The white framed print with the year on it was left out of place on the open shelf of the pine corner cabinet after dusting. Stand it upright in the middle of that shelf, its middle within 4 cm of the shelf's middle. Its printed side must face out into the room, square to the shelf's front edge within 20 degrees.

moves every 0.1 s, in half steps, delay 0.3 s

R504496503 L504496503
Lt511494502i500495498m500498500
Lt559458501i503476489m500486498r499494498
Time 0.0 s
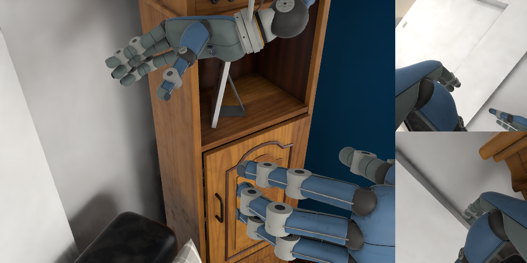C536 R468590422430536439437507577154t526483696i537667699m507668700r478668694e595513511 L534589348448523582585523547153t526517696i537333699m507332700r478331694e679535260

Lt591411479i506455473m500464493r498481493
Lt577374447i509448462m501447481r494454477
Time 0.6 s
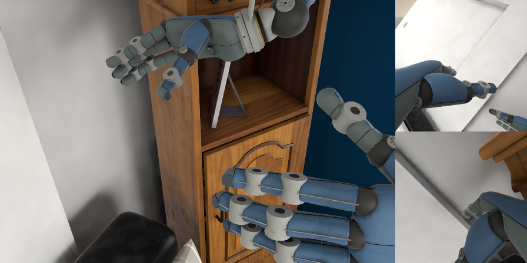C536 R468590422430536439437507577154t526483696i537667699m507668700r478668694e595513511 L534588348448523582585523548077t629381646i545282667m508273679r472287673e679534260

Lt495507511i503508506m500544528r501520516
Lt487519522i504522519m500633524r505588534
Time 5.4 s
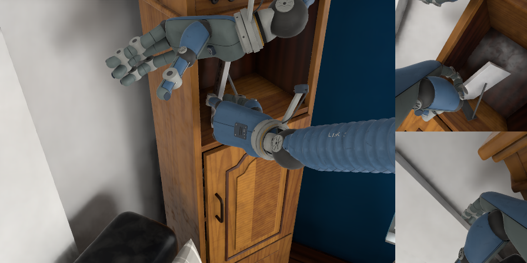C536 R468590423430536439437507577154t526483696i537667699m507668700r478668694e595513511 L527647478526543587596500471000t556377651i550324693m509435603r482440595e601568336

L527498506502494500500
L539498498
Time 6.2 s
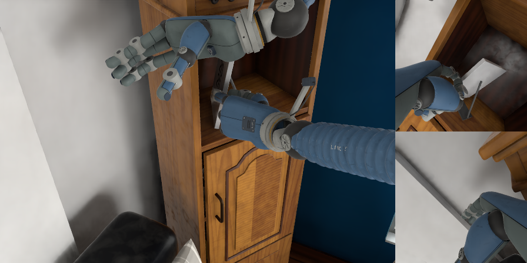C536 R468590422430536439437507577154t526483696i537667699m507668700r478668694e595513511 L533647481523542588597500475000t556377651i550323693m509435603r482440595e601575330

L592496504498494498500
L589498512498494498500
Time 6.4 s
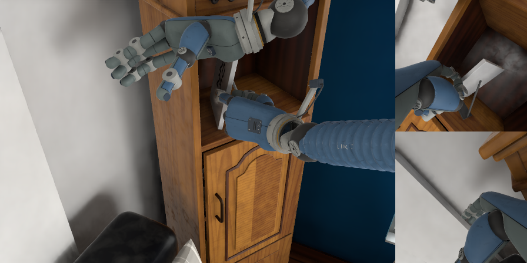C536 R468591423430536439437507577154t526483696i537667699m507668700r478668694e595513511 L537647481520542589597501477000t556377651i550324693m509435603r482440595e603564335

R503496496 L586498519498496498500i500502500
L583498527498496498500
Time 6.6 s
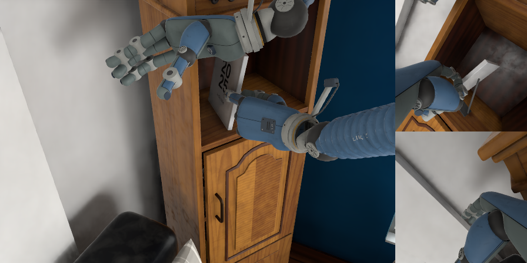C536 R468590423430536439437507577154t526483696i537667699m507668700r478668694e595513511 L544647481517542589598501481000t556377651i550324693m509435603r482440595e605554341

R502496500 L582498533500496498500
L581496539500496498500e506492537
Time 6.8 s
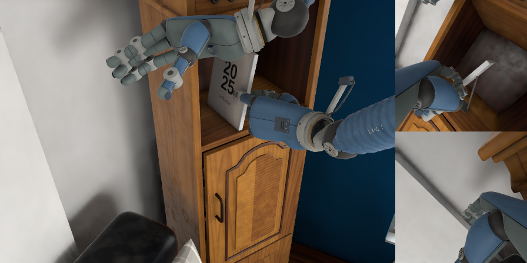C536 R468590422430536439436507577154t526483696i537667699m507668700r478668694e595513510 L550647482514542590599501484000t556377651i550324693m509435603r482440595e608548346

L576496544500496500500i500501501e497510520
L569496549500496500500e488524510
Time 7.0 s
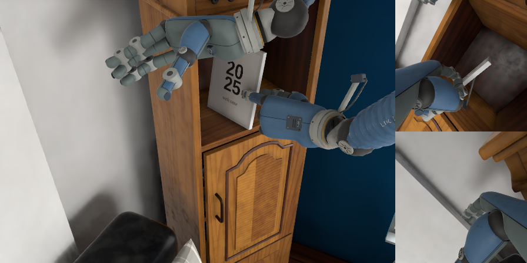C536 R468590423430536439437507577154t526483696i537667699m507668700r478668694e595513510 L556647484512542590599501486000t556377651i550325693m509435603r482440595e610544352

L563496550500496498500e486528514
L553496549500496498500e484532514
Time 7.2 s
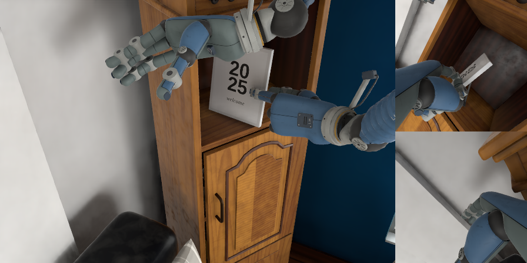C536 R468590423430536439437507577154t526483696i537667699m507668700r478668694e595513510 L562647487510543590599501489000t556377651i550325693m509435603r482440595e611543355

L542496545502496498500i501500500e482536509
L533496537i500499500e483536504
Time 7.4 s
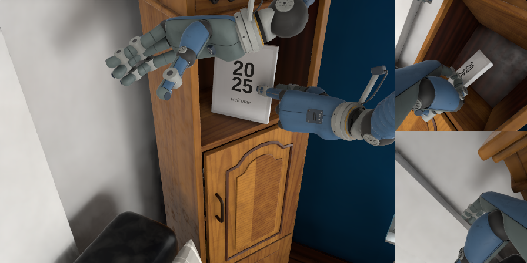C536 R468590423430536439437507577154t526483696i537667699m507668700r478668694e595513510 L567647491508543590600501491000t556377651i550325694m509435603r482440595e610544357

L524496528502500500500e484534500
L516496517500500500500e489526494
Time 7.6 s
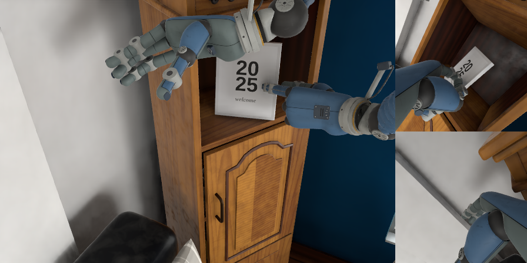C536 R468590423430536439437507577154t526483696i537667699m507668700r478668694e595513510 L570647495506543590600501493000t556377651i550325694m509435603r482440595e609545359

Le491520493
hold
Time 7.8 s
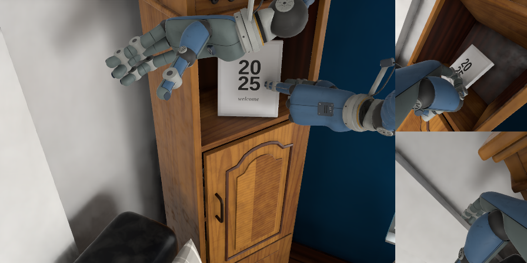C536 R468590423430536439437507577154t526483696i537667699m507668700r478668694e595513510 L572647498506542590600500494000t556377651i550324694m509435603r482440595e609547359

hold
Li500501500
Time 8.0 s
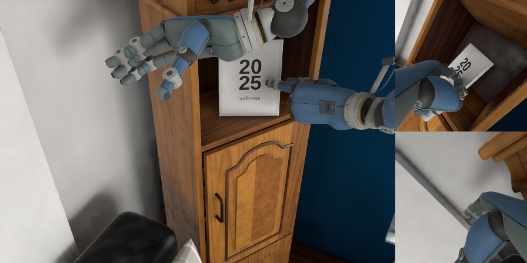C536 R468590423430536439437507577154t526483696i537667699m507668700r478668694e595513510 L573647499505543590600500494000t556377651i550324693m509435603r482440595e608548359

hold
hold
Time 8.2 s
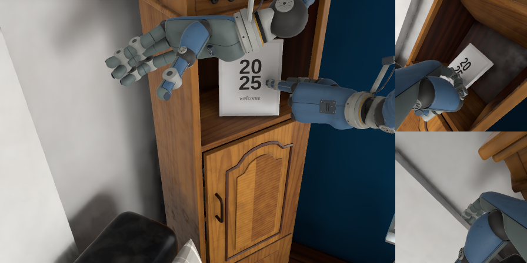C536 R468590423430536439437507577154t526483696i537667699m507668700r478668694e595513510 L573647499505543590600500494000t556377651i550324693m509435603r482440595e608548359

Li500501500
L506494499
L508494499
